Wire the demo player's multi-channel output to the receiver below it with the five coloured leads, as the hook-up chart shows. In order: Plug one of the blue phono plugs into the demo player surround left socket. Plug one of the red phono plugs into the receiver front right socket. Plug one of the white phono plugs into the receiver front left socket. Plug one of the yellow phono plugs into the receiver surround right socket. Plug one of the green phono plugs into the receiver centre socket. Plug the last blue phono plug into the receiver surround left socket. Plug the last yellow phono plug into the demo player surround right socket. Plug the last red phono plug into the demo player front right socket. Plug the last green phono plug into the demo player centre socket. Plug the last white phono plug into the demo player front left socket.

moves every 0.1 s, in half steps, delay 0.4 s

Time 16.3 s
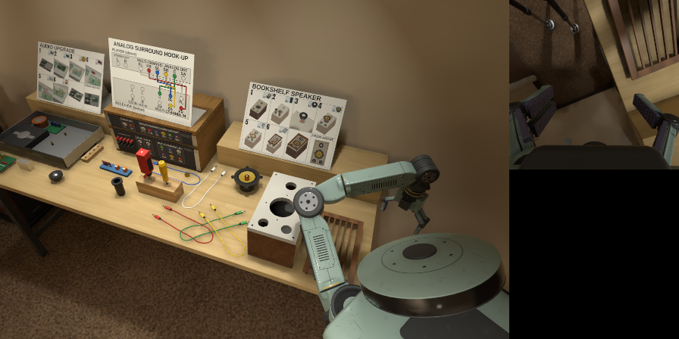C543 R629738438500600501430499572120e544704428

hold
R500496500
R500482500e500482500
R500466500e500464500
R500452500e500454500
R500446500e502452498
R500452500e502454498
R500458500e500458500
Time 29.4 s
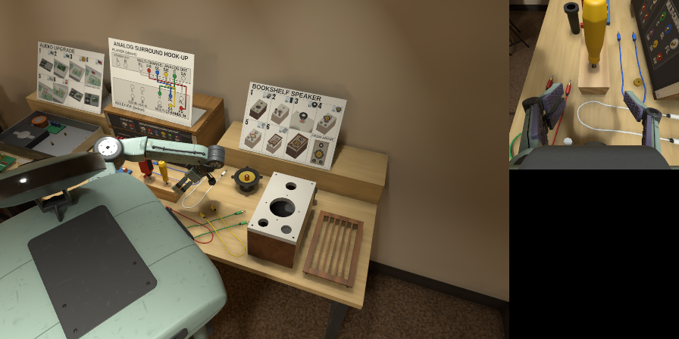C543 R427754502438574524536500593097e378691474

hold
hold
R489516505498500498500
R475532511498500496500
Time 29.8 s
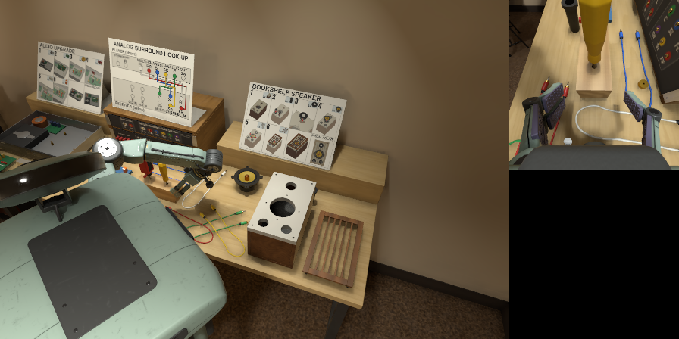C543 R425758503438574524536500593097e376692474

R463544514497500494500
R463544514497500492500
R467540514497500494500
R473536511499500494500e470510499
R483522506
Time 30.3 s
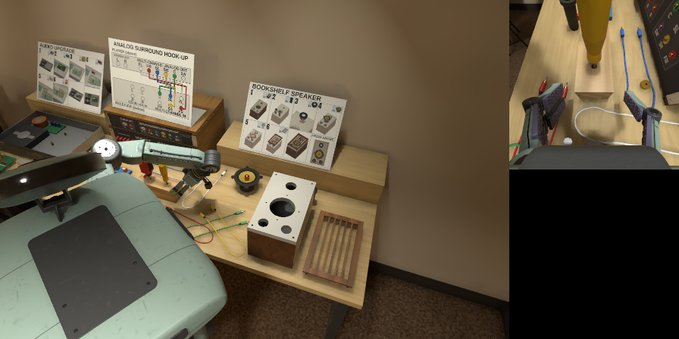C543 R423761504438575523536500593097e373694475

R492508503
hold
hold
R500498500498500500460
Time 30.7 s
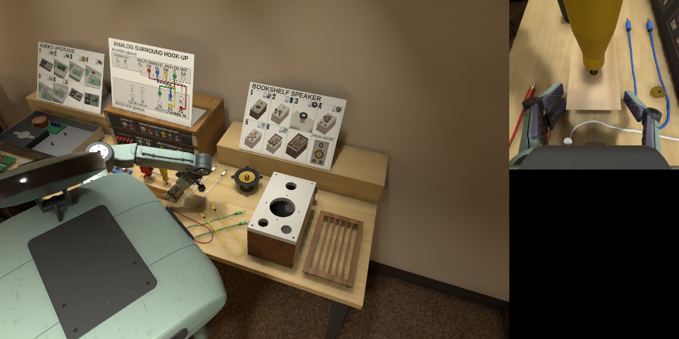C543 R416770506442578522536500593097e366698475

R500498500500500500460
R500500500500500500460
R500500500500500500460
R500500500500500500460
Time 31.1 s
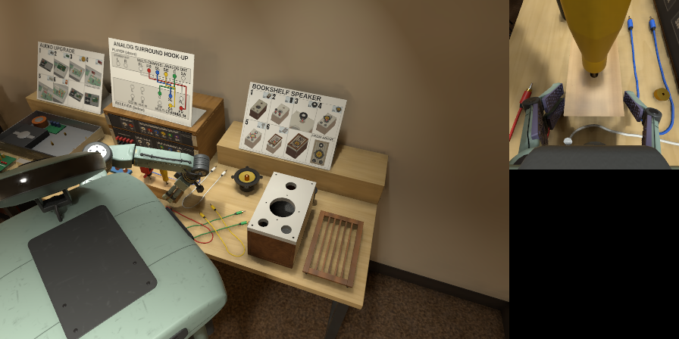C543 R415771507443579522536500593097e365698475

R500500500500500500460
R500500500500500500460
R500500500500500500490
R500500500500500500490
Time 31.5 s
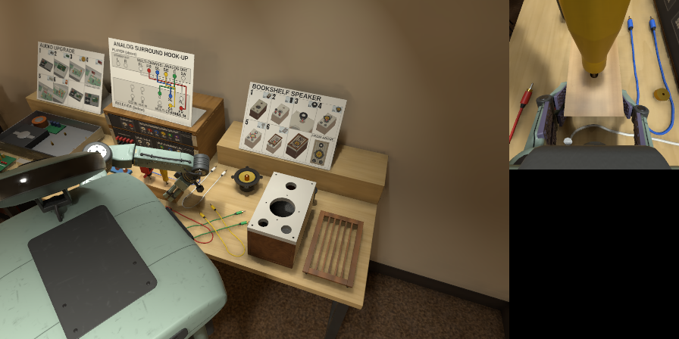C543 R415771507443579522536500593072e365698475

R500500500500500500490
hold
hold
hold
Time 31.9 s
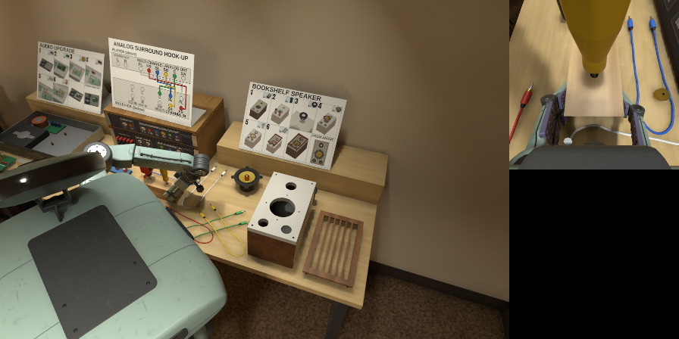C543 R415771507443579522536500593070e365698475

hold
R498500498500496500500
R496500498500492500500
R493500495500486500500
R491500493500482500500
R489500493500480500500e504496500
R489500495500480500500e508488497
R491500495500480500500e508486497
R491500495500484500500e508486497
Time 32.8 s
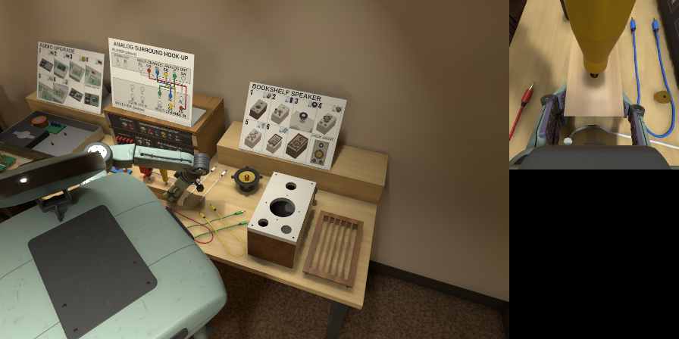C543 R414771507442579519532500595070e365698475

R493500495500488500500e504490498
R496500496500492500500
hold
hold
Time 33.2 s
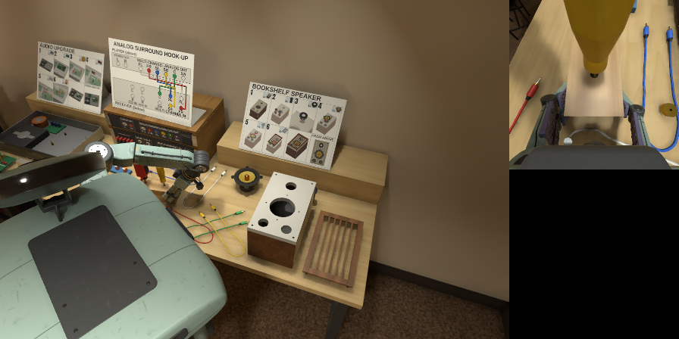C543 R412771505440579511519500598070e366697475

R498500498500498500517
hold
hold
hold
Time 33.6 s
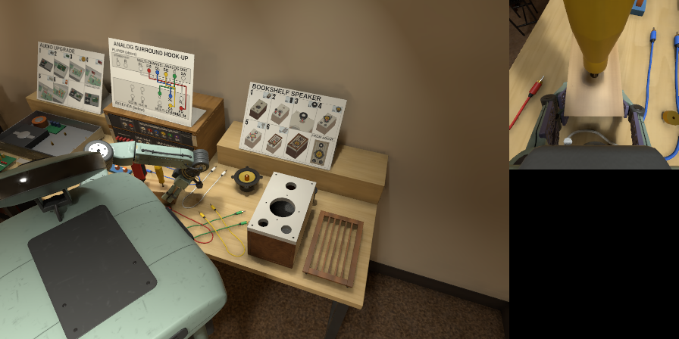C543 R411771505439579508513500599070e366696474

hold
hold
hold
hold
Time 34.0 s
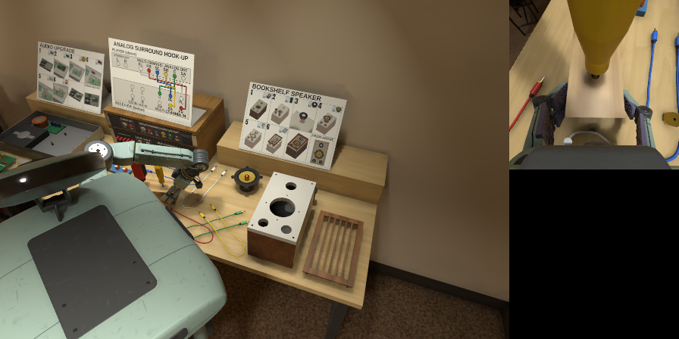C543 R411771505439579508513500599086e366696474

R516482498
R530462499
R547438507500504498500
R551430521497508492500e529474493
R538434556494518483500e509476491
R516446591493528475481e481486492
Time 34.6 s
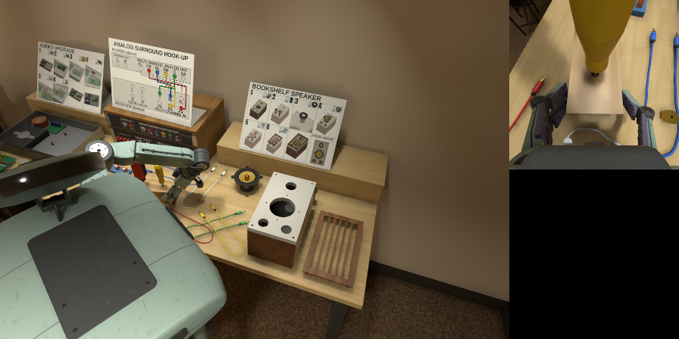C543 R413768504439579508512500599087e367695474

R473470604493526471500e447500494
R436490598493520473463e423510492
R409504587495514474500e408518490
R399516570495508476460e412522488
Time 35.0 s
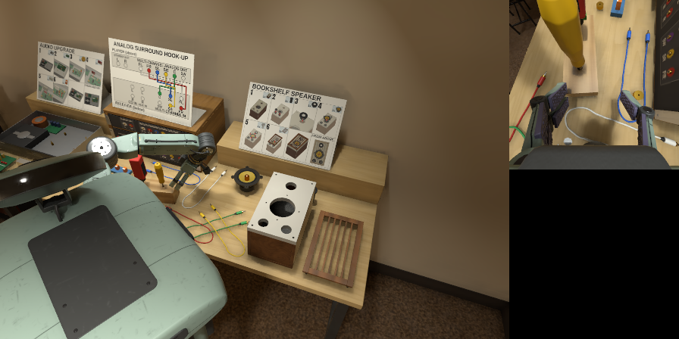C543 R422754513447584511522502598087e372691473

R396524560494504481467e420526485
R397532556494502485471e434530487
R405538551497502490500e447532490
R416542541500502496500e459528492
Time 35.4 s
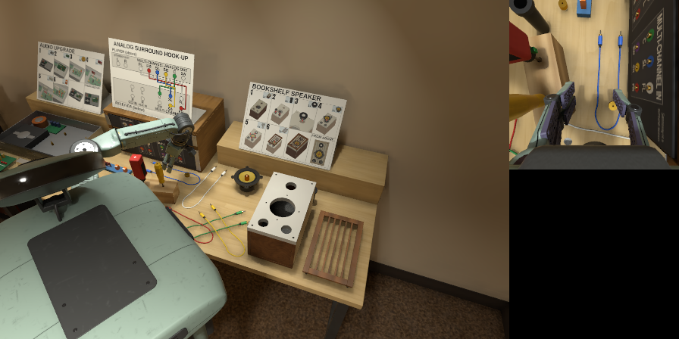C543 R408752532466593512535501594059e358692472

R435536529e471520493
R454528519
R475514511
hold
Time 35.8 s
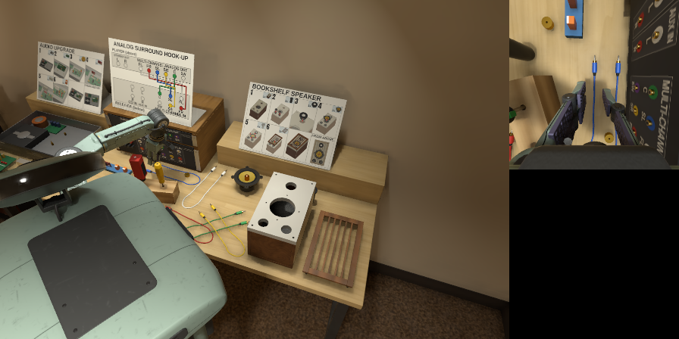C543 R387759543475597509536501593026e344698469

R500500500
hold
hold
hold
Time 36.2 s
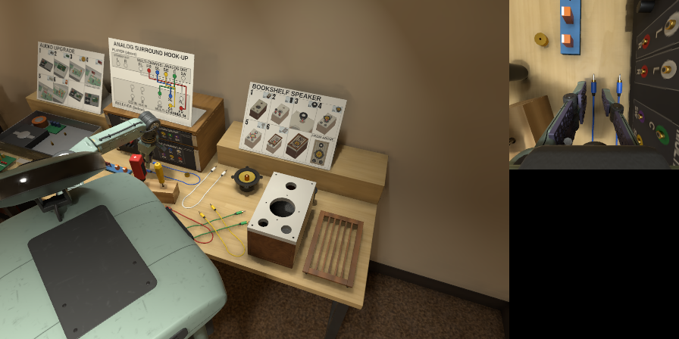C543 R379764546476597509536500593026e340702468

Re504486498
Re511462493
Re519446490
R500498500500500498500e523444489
Re527446489
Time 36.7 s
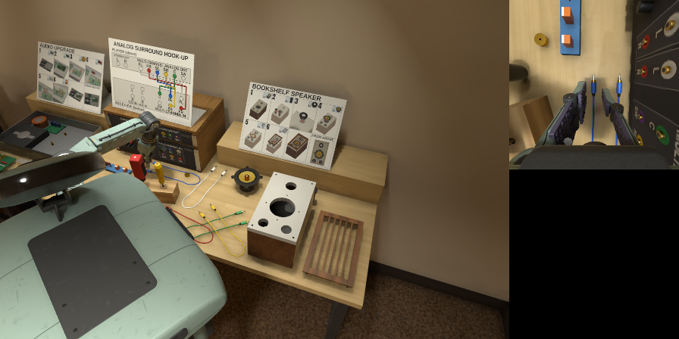C543 R379764546475596509537500593026e340702468

Re531448489
Re531456491
hold
hold
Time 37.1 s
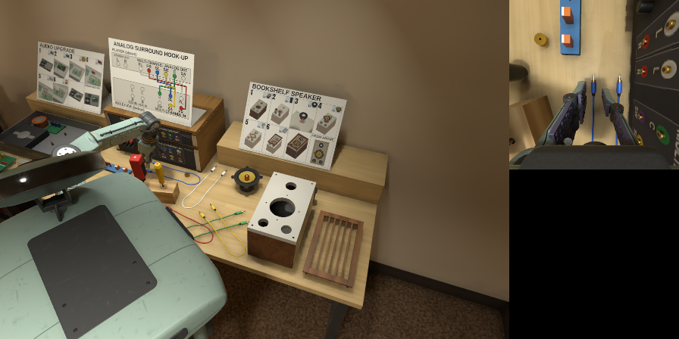C543 R379764546476597509537500593026e343693466

hold
R500520498
R500538498500502500500e483532510
R498546500e475546513
